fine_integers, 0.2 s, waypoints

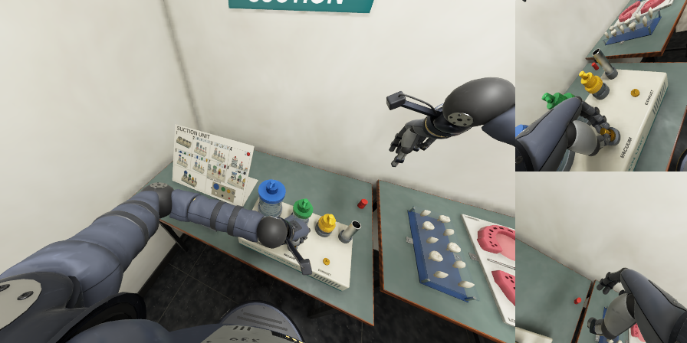R 560 -299 1151, 0 0 -100, 94 -34 0, 52, tips 15 13 124, 24 80 126, 7 80 125, -10 40 66, -21 39 60. L 374 -68 878, 0 0 -100, -73 68 0, 6, tips 16 -35 125, 24 -55 125, 7 -55 126, -10 -43 56, -22 -41 51. Base. Camera 129 15 1471, 67 13 -73, 19 -98 0
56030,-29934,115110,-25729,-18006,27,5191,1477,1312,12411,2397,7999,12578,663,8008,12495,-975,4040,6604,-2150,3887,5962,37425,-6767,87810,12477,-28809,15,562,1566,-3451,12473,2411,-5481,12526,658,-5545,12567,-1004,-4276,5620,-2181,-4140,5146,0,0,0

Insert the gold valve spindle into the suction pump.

56031,-29932,115104,-25729,-18007,26,5185,1446,1379,12487,2398,7993,12581,661,8027,12513,-979,4050,6576,-2111,3937,5927,37431,-6711,87300,12487,-28806,23,0,1722,-4384,12249,2298,-5042,12362,621,-5040,12353,-1015,-4303,5597,-2135,-4087,5217,-8,0,-3
